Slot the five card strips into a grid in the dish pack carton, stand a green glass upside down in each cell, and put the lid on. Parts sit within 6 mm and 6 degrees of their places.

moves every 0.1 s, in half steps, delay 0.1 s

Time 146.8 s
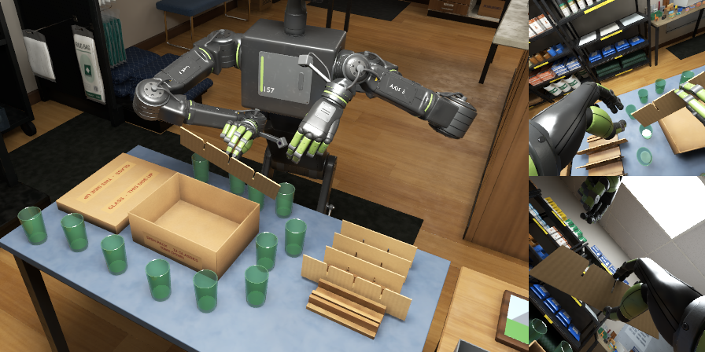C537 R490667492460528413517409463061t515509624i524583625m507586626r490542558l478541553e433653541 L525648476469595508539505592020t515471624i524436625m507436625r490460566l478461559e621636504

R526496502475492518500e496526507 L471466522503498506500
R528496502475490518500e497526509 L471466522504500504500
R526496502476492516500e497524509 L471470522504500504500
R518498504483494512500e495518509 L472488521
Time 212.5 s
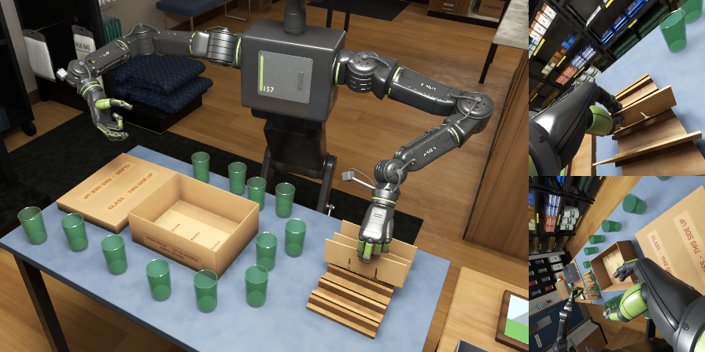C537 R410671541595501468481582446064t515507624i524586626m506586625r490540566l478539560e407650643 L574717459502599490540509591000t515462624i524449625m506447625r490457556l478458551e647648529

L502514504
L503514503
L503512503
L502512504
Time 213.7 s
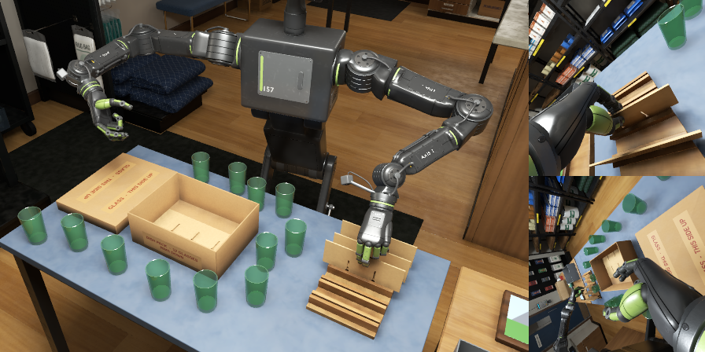C537 R410671541595501468481582446064t515507624i524586626m506586625r490540566l478539560e407650643 L574720459502599490540509591000t515462624i524449625m506447625r490457556l478458551e647649528

L503496503500500503500
L504490501503500506500
L504488501504500507500
L504488501503500506500
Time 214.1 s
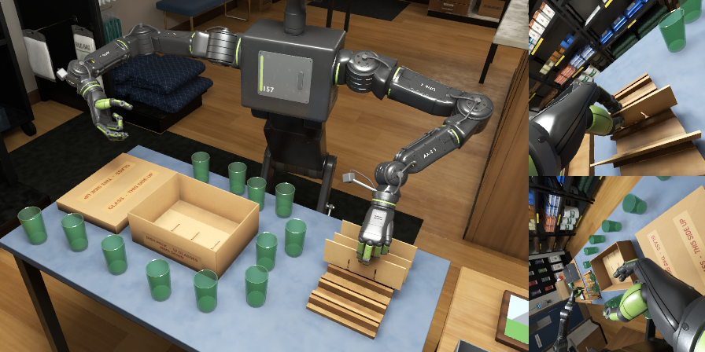C537 R410671541595501468481582446064t515507624i524586626m506586625r490540566l478539560e407650643 L574717459499600492540508591000t515462624i524449625m506447625r490457556l478458551e647648530

L504492501502500504500
hold
hold
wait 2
L502502507500500497500
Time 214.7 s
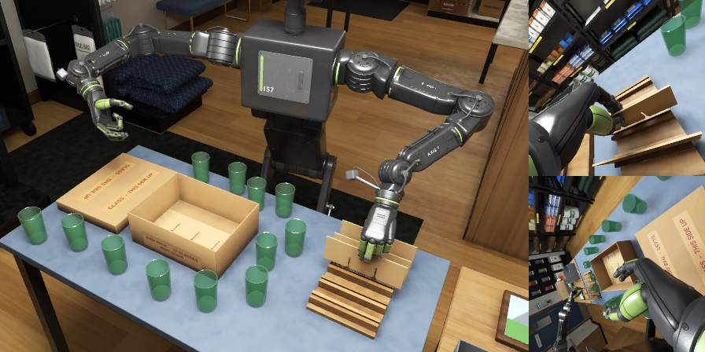C537 R410671541595501468481582446064t515507624i524586626m506586625r490540566l478539560e407650643 L574716458497600492540508591000t515462624i524449625m506447625r490457556l478458551e648647530

L503502508500500494500
L500502508500500492500
L500504508498498490500
L502504507500500492500
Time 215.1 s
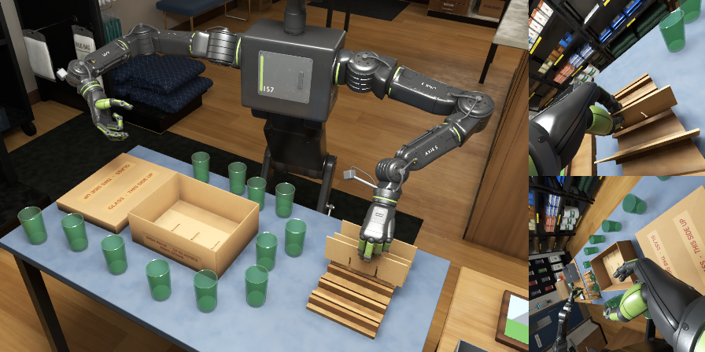C537 R410671541595501468481582446064t515507624i524586626m506586625r490540566l478539560e407650643 L574716459503600492540506591000t515462624i524449625m506447625r490457556l478458551e647648529

L503508506500500494500
L502512504
L502514504
L503514503
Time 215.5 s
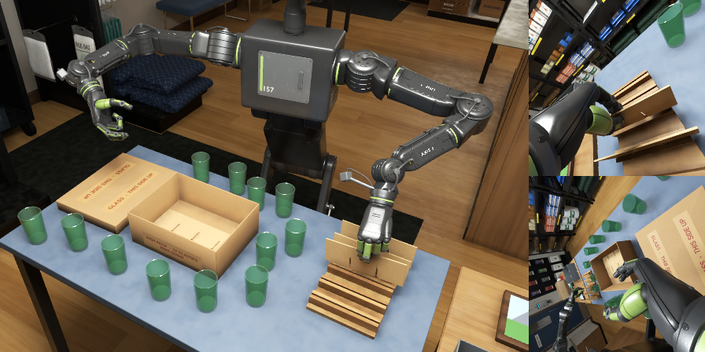C537 R410671541595501468481582446064t515507624i524586626m506586625r490540566l478539560e407650643 L574718460506599492540505591000t515462624i524449625m506447625r490457556l478458551e647649528

L503514503
L502514504
L502512504
L502500504
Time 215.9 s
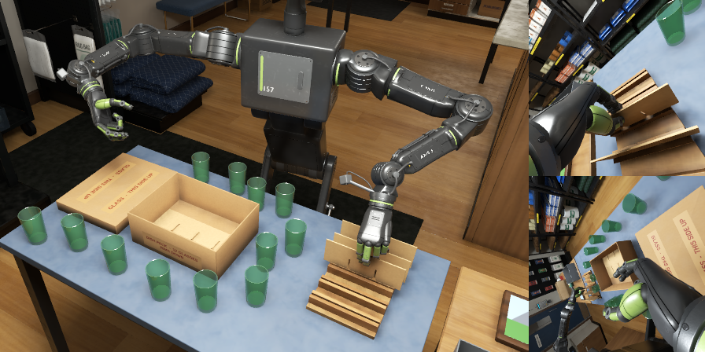C537 R410671541595501468481582446064t515507624i524586626m506586625r490540566l478539560e407650643 L574720460505599491540506591000t515462624i524449625m506447625r490457556l478458551e646649528

L502500504
hold
hold
hold
hold
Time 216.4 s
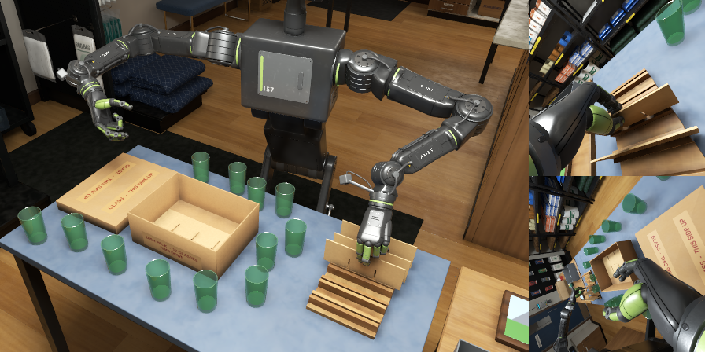C537 R410671541595501468481582446064t515507624i524586626m506586625r490540566l478539560e407650643 L574720460505600492540505591000t515462624i524449625m506447625r490457556l478458551e646649528

L504498504501500501500
L504492504502500504500
L504486501503500506500
L504484501504500507500
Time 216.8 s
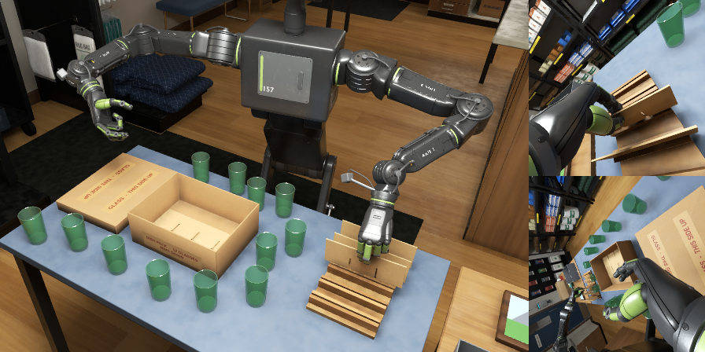C537 R410671541595501468481582446064t515507624i524586626m506586625r490540566l478539560e407650643 L574718460504600493540505592000t515462624i524449625m506447625r490457556l478458551e647649529

L506486500502500507500
L504490501502500504500
hold
hold
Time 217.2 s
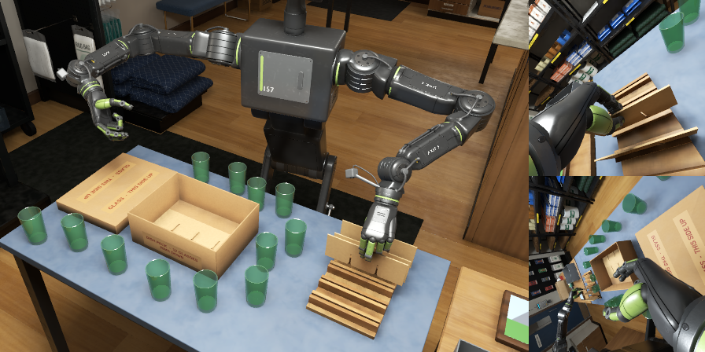C537 R410671541595501468481582446064t515507624i524586626m506586625r490540566l478539560e407650643 L575715460500600495540504592000t515462624i524449625m506447625r490457556l478458551e648647530

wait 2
L499502501499500499500
L497504500496500496500
L496506499493500493500
L496508499493500493500
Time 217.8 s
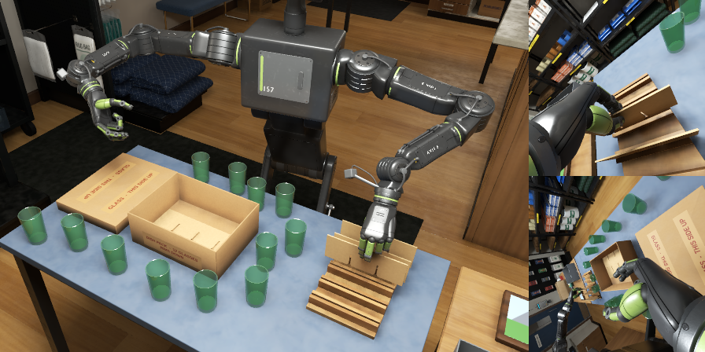C537 R410671541595501468481582446064t515507624i524586626m506586625r490540566l478539560e407650643 L574715459502600493540505592000t515462624i524449625m506447625r490457556l478458551e647648529

L497508500496500496500
L499510501497500497500
L501512501
L503514503
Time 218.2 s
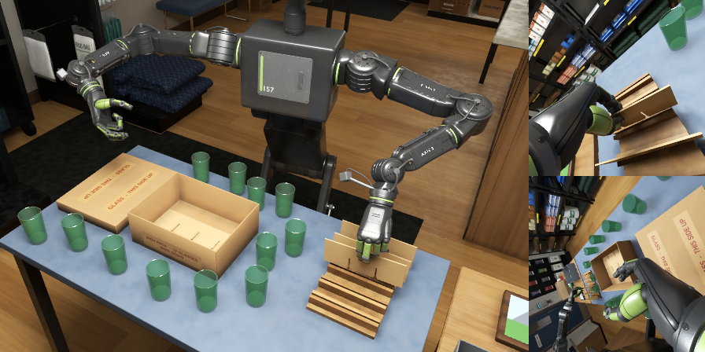C537 R410671541595501468481582446064t515507624i524586626m506586625r490540566l478539560e407650643 L573717458505599490540507591000t515462624i524449625m506447625r490457556l478458551e646649528

L503512503
L502512504
L502514504
L503514503
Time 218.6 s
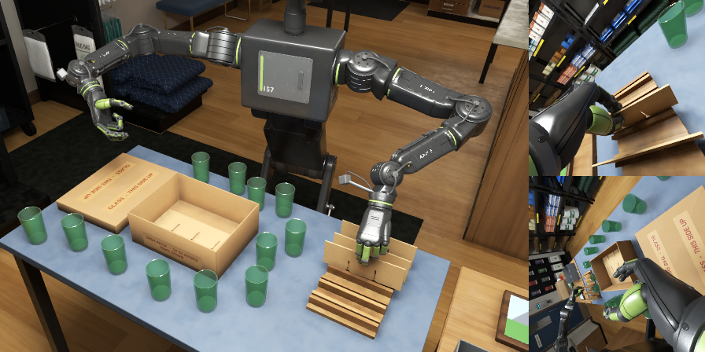C537 R410671541595501468481582446064t515507624i524586626m506586625r490540566l478539560e407650643 L573719458505599490540507591000t515462624i524449625m506447625r490457556l478458551e646650527

L500500503
L502500504
hold
hold
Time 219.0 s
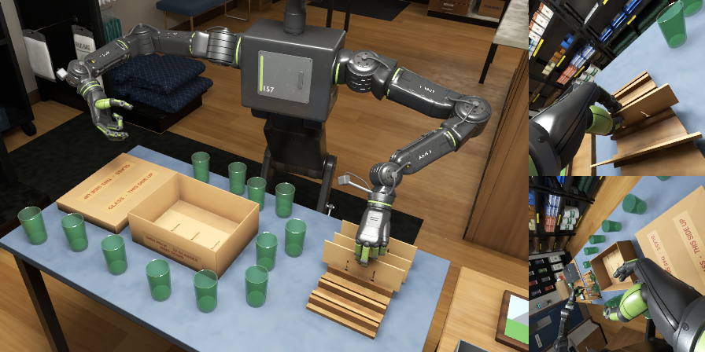C537 R410671541595501468481582446064t515507624i524586626m506586625r490540566l478539560e407650643 L573720458505599490540507591000t515462624i524449625m506447625r490457556l478458551e646650527

hold
hold
hold
L504498501501500501500
L504492501503500503500
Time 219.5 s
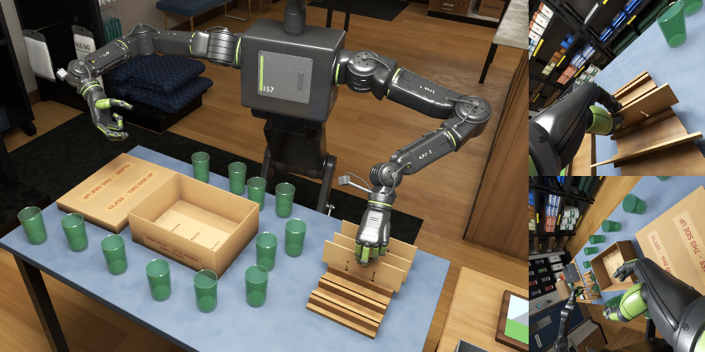C537 R410671541595501468481582446064t515507624i524586626m506586625r490540566l478539560e407650643 L573720458505599490540507591000t515462624i524449625m506447625r490457556l478458551e646650527

L504486501503500506500
L506482503503500508500
L506484503503500506500
L504490501502500504500
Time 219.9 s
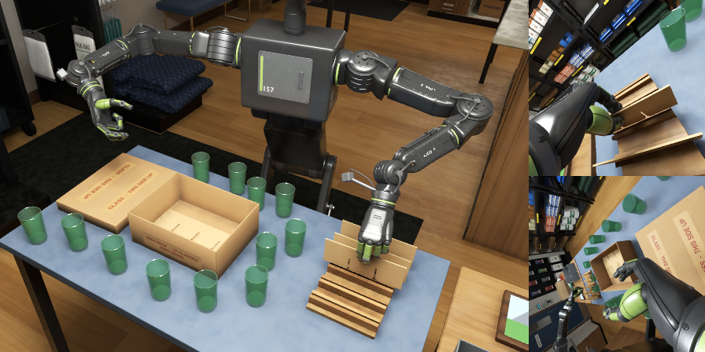C537 R410671541595501468481582446064t515507624i524586626m506586625r490540566l478539560e407650643 L574716458501600493540507591000t515462624i524449625m506447625r490457556l478458551e647648529

hold
L503500503501500501500
hold
hold
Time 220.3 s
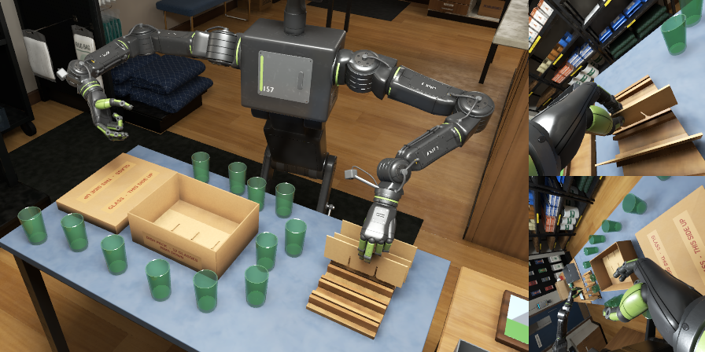C537 R410671541595501468481582446064t515507624i524586626m506586625r490540566l478539560e407650643 L574715458499600494540506591000t515462624i524449625m506447625r490457556l478458551e647648529

hold
L502504504499500499500
L502506507497500494500
L502506513497500492500
L503508514497500492500
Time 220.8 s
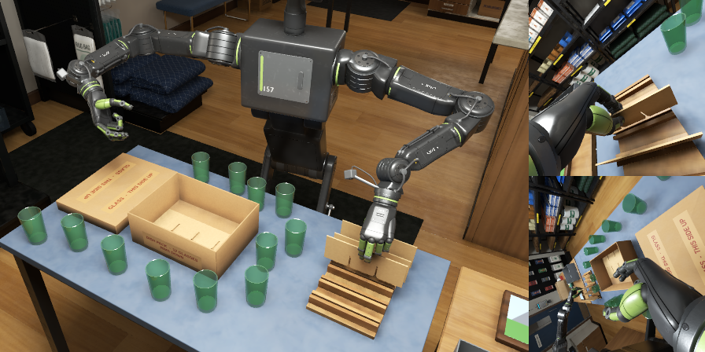C537 R410671541595501468481582446064t515507624i524586626m506586625r490540566l478539560e407650643 L574715459502600492540506591000t515462624i524449625m506447625r490457556l478458551e647648529

L503510511497500492500
L503510508
L503510506
L502514504
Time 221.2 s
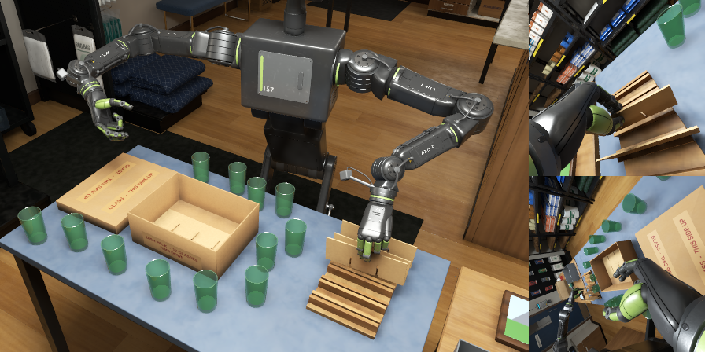C537 R410671541595501468481582446064t515507624i524586626m506586625r490540566l478539560e407650643 L574717460506599491540506591000t515462624i524449625m506447625r490457556l478458551e647649529

L503514503
L503514503
L502514504
L500514503
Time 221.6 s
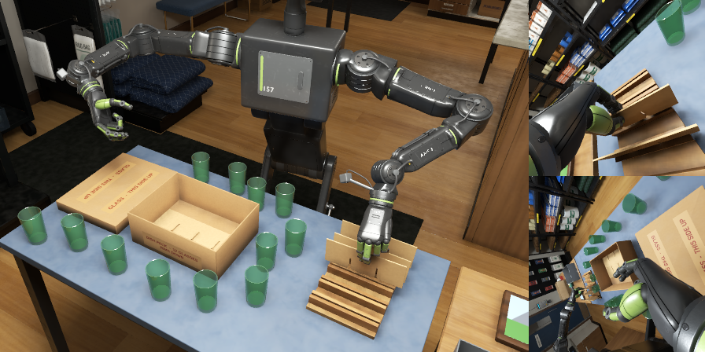C537 R410671541595501468481582446064t515507624i524586626m506586625r490540566l478539560e407650643 L575719460506599491540506591000t515462624i524449625m506447625r490457556l478458551e646649528

L501512501
L502500504
L503500506
hold
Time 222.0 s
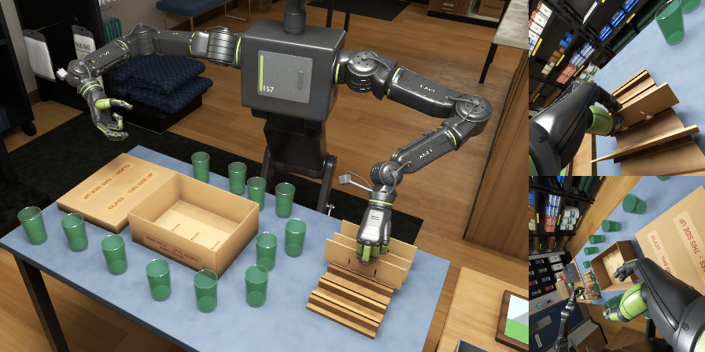C537 R410671541595501468481582446064t515507624i524586626m506586625r490540566l478539560e407650643 L574720460506599491540506591000t515462624i524449625m506447625r490457556l478458551e646650528

hold
hold
hold
L503498503
L504492501501500501500
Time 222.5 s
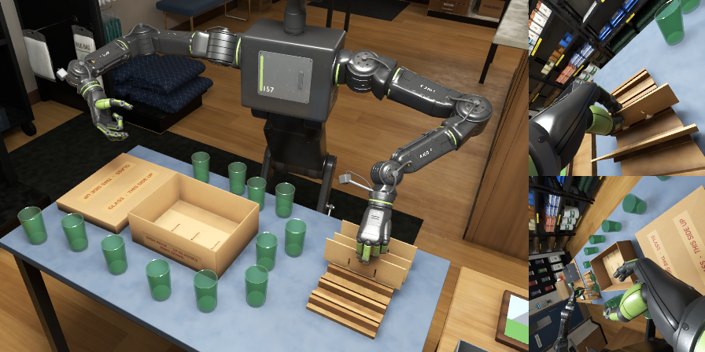C537 R410671541595501468481582446064t515507624i524586626m506586625r490540566l478539560e407650643 L574719460506599491540506591000t515462624i524449625m506447625r490457556l478458551e646649528

L504486501503500506500
L504482501503500508500
L504484501503500506500
L504490501502500504500
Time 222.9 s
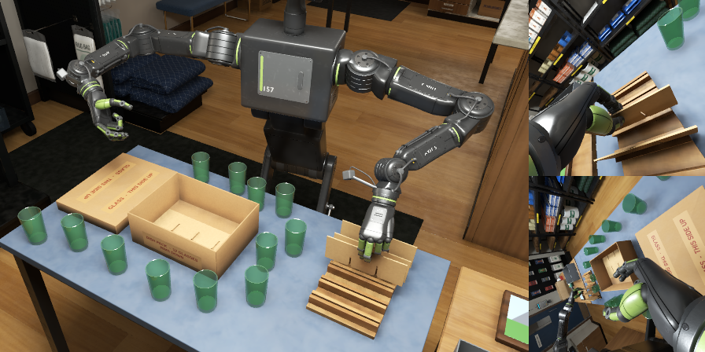C537 R410671541595501468481582446064t515507624i524586626m506586625r490540566l478539560e407650643 L575716460502600493540505591000t515462624i524449625m506447625r490457556l478458551e648648530

L503496503
L503500503501500501500
hold
hold
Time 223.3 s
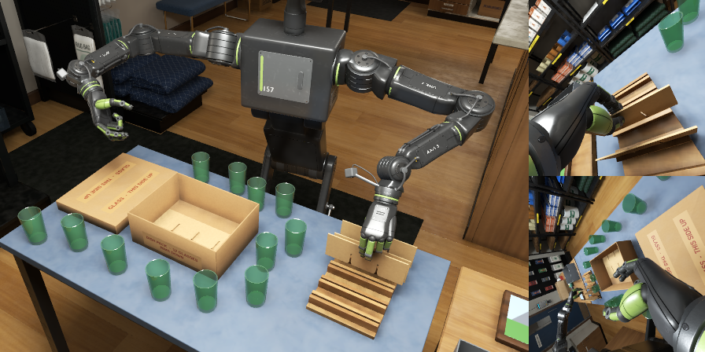C537 R410671541595501468481582446064t515507624i524586626m506586625r490540566l478539560e407650643 L575715460501600494540505591000t515462624i524449625m506447625r490457556l478458551e648647530

hold
L500502503499498499500
L497504500497498497500
L496504496494500494500
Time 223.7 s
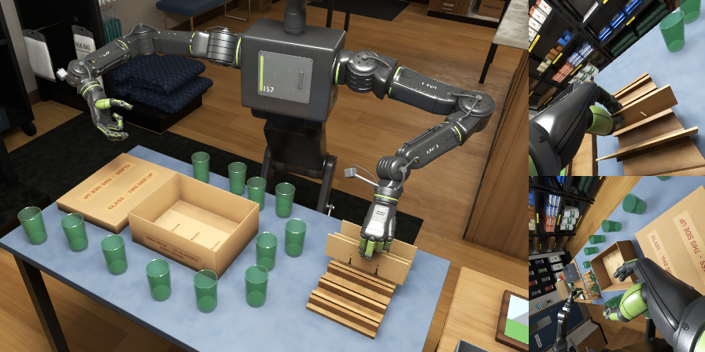C537 R410671541595501468481582446064t515507624i524586626m506586625r490540566l478539560e407650643 L575715460502600493540505592000t515462624i524449625m506447625r490457556l478458551e648648530

L496506496493500493500
L496508499494500494500
L497510500497500494500
L500512500
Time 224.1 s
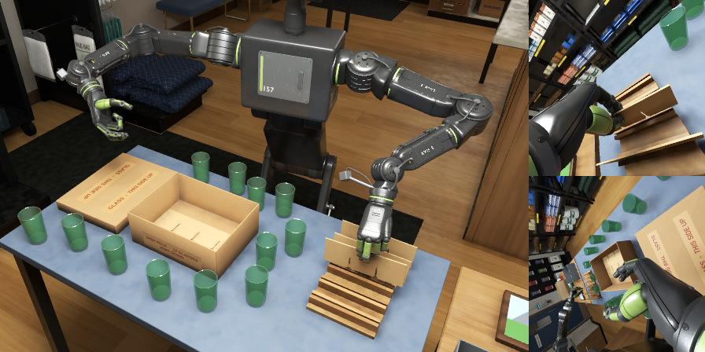C537 R410671541595501468481582446064t515507624i524586626m506586625r490540566l478539560e407650643 L573716458506599490540507591000t515462624i524449625m506447625r490457556l478458551e646649528

L501512501
L503514503
L503514503
L502512504
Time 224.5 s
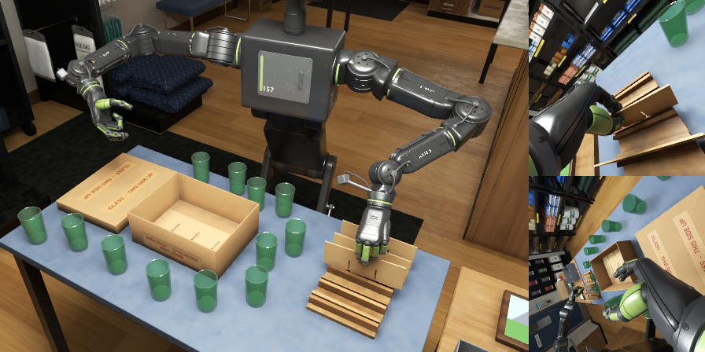C537 R410671541595501468481582446064t515507624i524586626m506586625r490540566l478539560e407650643 L573719458507599490540507591000t515462624i524449625m506447625r490457556l478458551e645650527

L502512504
L503514503500500503500
L503514503
L503500506
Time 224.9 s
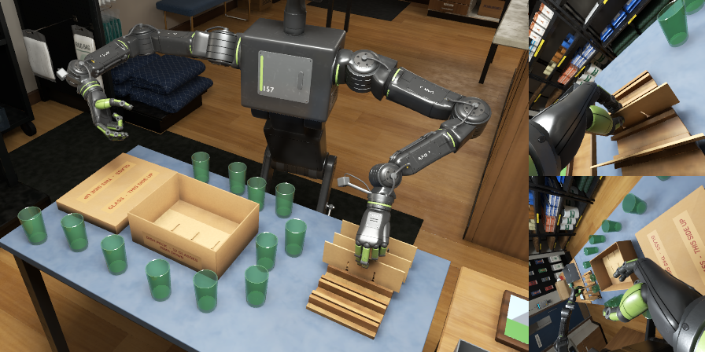C537 R410671541595501468481582446064t515507624i524586626m506586625r490540566l478539560e407650643 L573720458506599489540508591000t514462624i524449625m506447625r490457556l478458551e645651527

L503500506501500499500
L501502501
hold
hold
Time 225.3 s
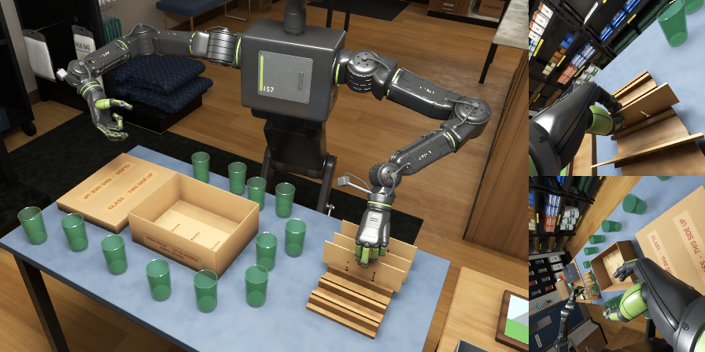C537 R410671541595501468481582446064t515507624i524586626m506586625r490540566l478539560e407650643 L573720458506599490540507591000t515462624i524449625m506447625r490457556l478458551e645651527

hold
L504496504502500504500
L506492503503500506500
L506486500503500506500
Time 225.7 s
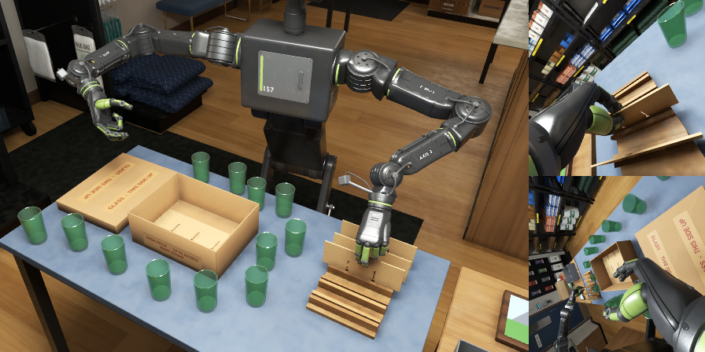C537 R410671541595501468481582446064t515507624i524586626m506586625r490540566l478539560e407650643 L573719458504599491540507591000t515462624i524449625m506447625r490457556l478458551e646650527

L504482501502500507500
L504484501502500507500
L503490503503500506500
L503496503
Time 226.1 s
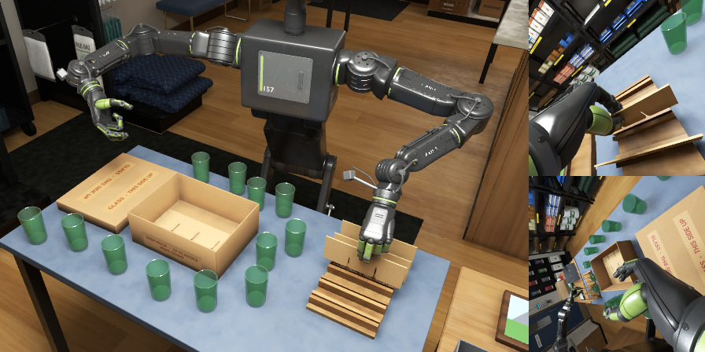C537 R410671541595501468481582446064t515507624i524586626m506586625r490540566l478539560e407650643 L574715458500600493540507591000t515462624i524449625m506447625r490457556l478458551e647649529

hold
L503502503
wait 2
L503502506500500497500
L504504507498500496500
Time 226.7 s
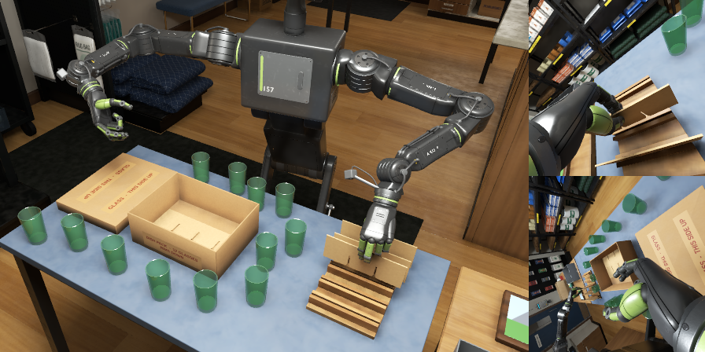C537 R410671541595501468481582446064t515507624i524586626m506586625r490540566l478539560e407650643 L574715458500600493540506592000t515462624i524449625m506447625r490457556l478458551e647648529

L503506508497500494500
L503506511497500492500
L503506514497500492500
L505508513497500492500
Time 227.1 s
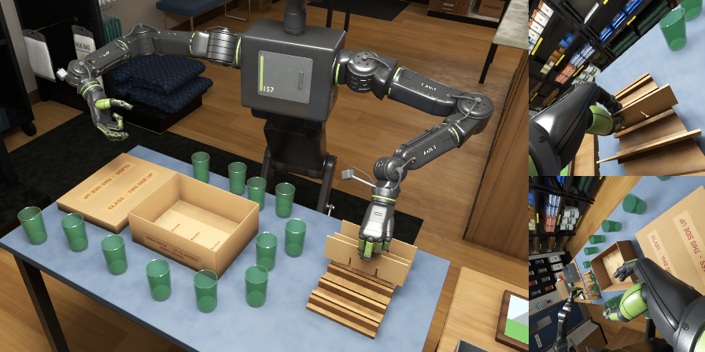C537 R410671541595501468481582446064t515507624i524586626m506586625r490540566l478539560e407650643 L574716460505599491540506591000t515462624i524449625m506447625r490457556l478458551e647649529

L503510508497500494500
L502512507
L503512506
L503512503
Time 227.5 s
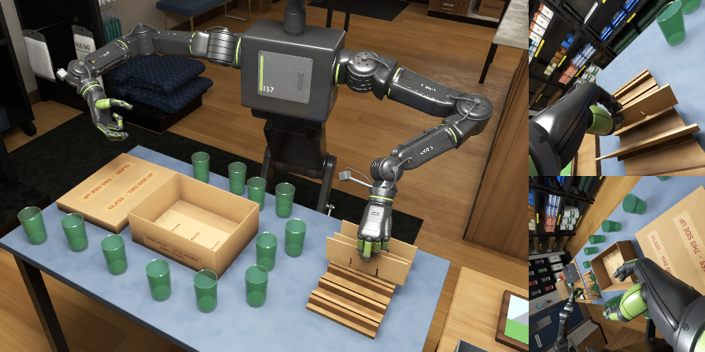C537 R410671541595501468481582446064t515507624i524586626m506586625r490540566l478539560e407650643 L575717461508599490540506591000t515462624i524449625m506447625r490457556l478458551e647649529

L501514501
L501514501
L502512504
L502512504
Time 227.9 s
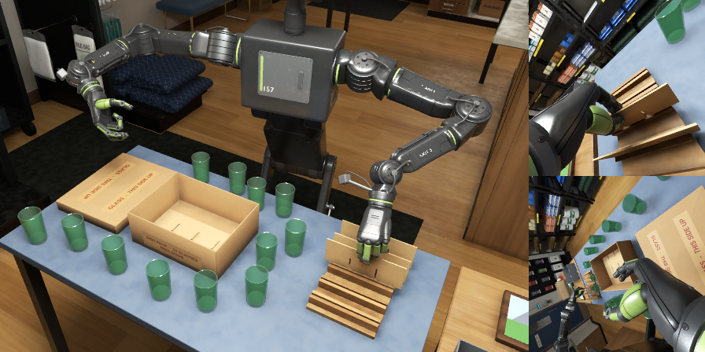C537 R410671541595501468481582446064t515507624i524586626m506586625r490540566l478539560e407650643 L575720460508599490540506591000t515462624i524449625m506447625r490457556l478458551e646650529

L502500504
hold
hold
hold
hold
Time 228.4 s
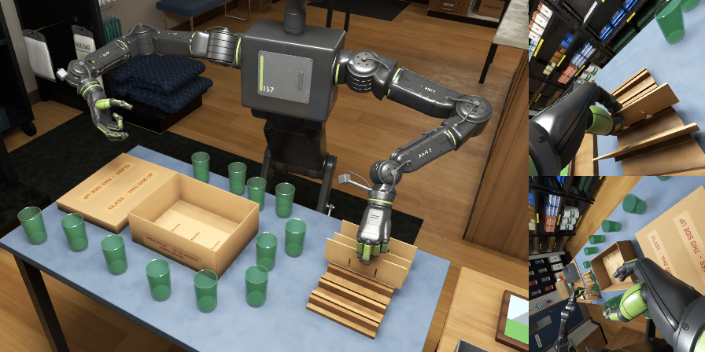C537 R410671541595501468481582446064t515507624i524586626m506586625r490540566l478539560e407650643 L575720460508599490540506591000t515462624i524449625m506447625r490457556l478458551e646650529

hold
L503498503501500501500
L503494503
L504488501503500506500
L504484501503500508500
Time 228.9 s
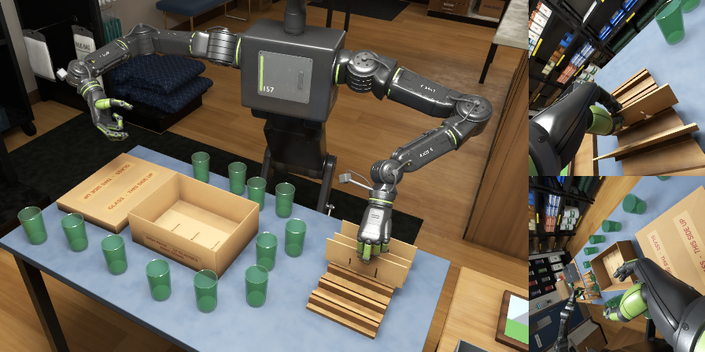C537 R410671541595501468481582446064t515507624i524586626m506586625r490540566l478539560e407650643 L575719460507599491540505591000t515462624i524449625m506447625r490457556l478458551e647649529

L507484501502500507500
L506490503502500504500
hold
L501500501501500501500
